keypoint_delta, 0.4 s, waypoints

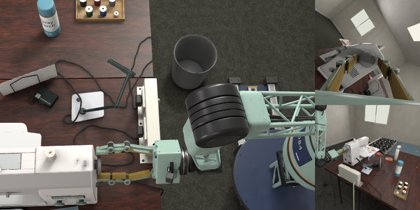R -47 1340 312, -100 0 -6, -4 -75 66, 88. Camera 1566, 9 93 36, 100 -9 0

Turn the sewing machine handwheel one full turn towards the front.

R499501500498454540504543460
